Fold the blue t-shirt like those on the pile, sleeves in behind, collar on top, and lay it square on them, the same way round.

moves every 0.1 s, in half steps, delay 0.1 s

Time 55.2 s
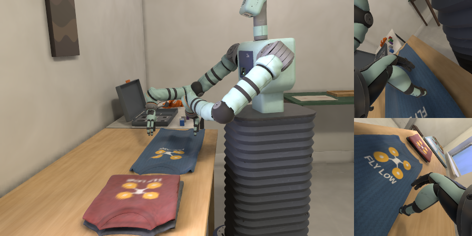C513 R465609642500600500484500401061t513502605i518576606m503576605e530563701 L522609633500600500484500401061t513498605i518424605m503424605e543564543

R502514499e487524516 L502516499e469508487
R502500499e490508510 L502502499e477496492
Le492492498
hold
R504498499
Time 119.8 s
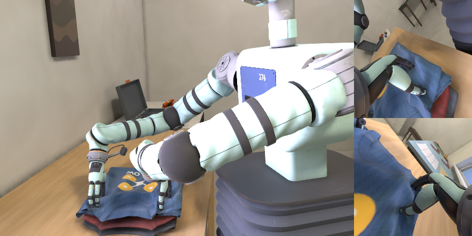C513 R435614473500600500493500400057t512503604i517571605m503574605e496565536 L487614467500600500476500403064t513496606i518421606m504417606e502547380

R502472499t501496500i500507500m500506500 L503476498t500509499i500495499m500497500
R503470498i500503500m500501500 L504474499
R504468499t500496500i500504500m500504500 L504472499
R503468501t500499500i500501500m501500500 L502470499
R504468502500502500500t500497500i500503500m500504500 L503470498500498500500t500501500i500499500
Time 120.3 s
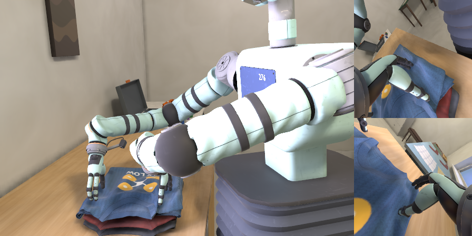C513 R436607473500600500493500400068t513499604i517579605m503579605e494562538 L487608467500600500476500403081t513507604i518414605m504414606e501543379

R505466504500504500500t500500501i501500500m500501500 L505468497500496500500t499500500i500500501e493474493
R508464509500506500500t500498500i500503500m500504500 L504466495500492500500t500501500i500499500m500499500e492468491
R511462512500510500500t500500501i500501500m500501500 L504464492500488500500
R513462515500514500500t500498500i500503500m500503500 L505464489500484500500m500498500
R515462519500516500500t500499500i500501500m500501500 L506462488500482500500m500500499
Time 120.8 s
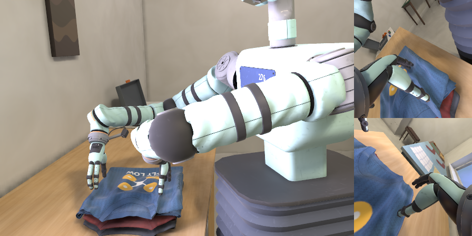C513 R437597476500600500486500401074t513496605i518583605m503582605e496557545 L488599466500600500484500401081t513508604i518413605m504413606e498533375

R518462522500518500500t500498499i500502500m500503500 L507462485500478500500t500501500i500499500m500499500
R518462526500520500500t500499500m500501500 L506462484500476500500t500499500i500501500m500501500
R519462528499520498500t500497500i500502500m500503500 L505460482502472499500t500501499i500499499m500498500
R520462530499522498500t500499500i500500501m500501500 L504460481502470499500t500501500m500499500
R520464530500524500500t500498500i500501500m500502500 L505462479500470500500i500496499m500498500
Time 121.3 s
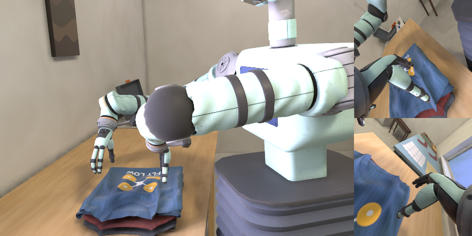C513 R441588482500600500470500405079t513494604i518586605m503585605e500552553 L488589462500600500504500400081t513509604i518415606m504412605e498524370

R520466530502524499500t500499500i500499500m500501500 L504464478500470500500m500499500
R520468530502522499500t500498500i500502500m500502500 L504468478500470500500t500501500i500496499m500499500
R519470531500520500500 L501470477500470500500
R516470530500520500500 L500470478500472500500
R516472530500520500500 L498474477500476500500
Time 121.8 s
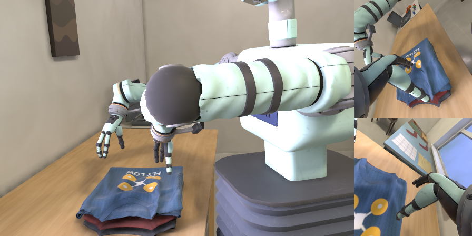C513 R446579492500600500448500415081t513491604i518586605m503587605e509542565 L488580456500600500536501407081t513510603i518411604m503411605e500516362

R518474529499520498500i500501500m500501500 L500476476500476500500
R518474529499520498500m500501500 L499476474500476500500
R517474532500520500500t500499500i500501500 L498478472499478498500
R516476533502518499500t500501500i500499500m500499500 L500478471497478499500
R516478533502518499500t500499500i500501500m500501500 L498480470498478501500
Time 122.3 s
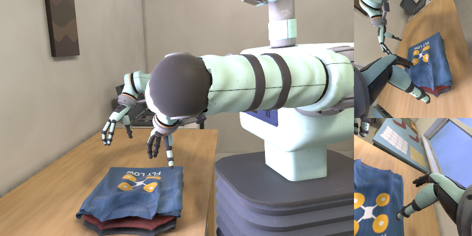C513 R450573500500600499433499425081t513491604i518588605m503588605e515535571 L487574450500600500554500416081t513510603i518411604m503410605e502513358

R517480532500518500500i499500500m501500500 L498482470500478500500
R516480530500518500500t500499500i500501500m500501500e530472516 L497482468500478500500
R516482530502518499500m500501500 L498484470500480500500
R514484531502518499500 L497486471500482500500
R515486529500516500500 L497486471500482500500
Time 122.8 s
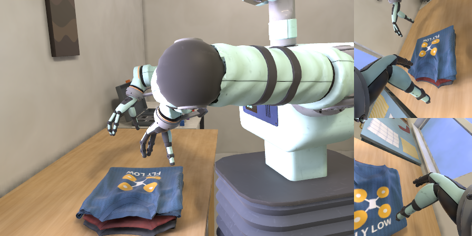C513 R454568509500600499421500438081t513490604i518588604m504589605e524525576 L486570442500600500570500429081t513510603i518411604m503410605e505509352

R514486527501514502500t500499500i500501500 L498488472500482500500
R514486527503514501500 L498490472498484501500
R512488524502514499500 L499490474500486500500
R512490521500512500500 L498490477500486500500
R511490519500510500500 L498492480500488500500
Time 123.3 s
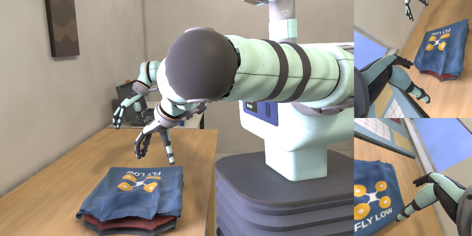C513 R457565517500600500413500450081t513489603i518588605m504589605e532520578 L485567434500600500581500441081t513510603i518411604m503410605e508506348

R510492518500510500500 L498494480498490501500
R508494512500508500500 L500496486500492500500
hold
hold
hold
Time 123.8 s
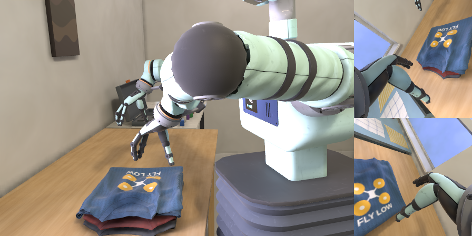C513 R459564521500600499410499457081t513489603i518588605m504589605e536522579 L484566431500600500585500448081t513510603i518411604m503410605e510505345

hold
hold
hold
hold
hold
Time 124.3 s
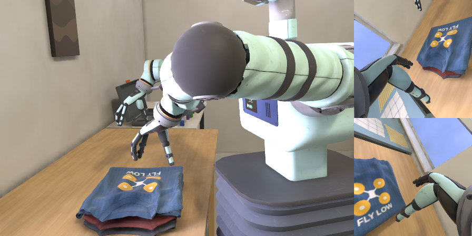C513 R459564521500600499410500457081t513489603i518588605m504589605e536522579 L484566431500600500585500448081t513510603i518411604m503410605e510505346

hold
hold
hold
hold
hold
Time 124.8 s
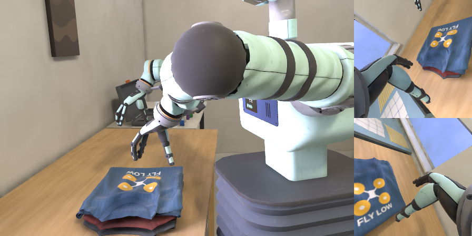C513 R459564521500600499410500457081t513489603i518588605m504589605e536522579 L484566431500600500585500448081t513510603i518411604m503410605e510505346

done
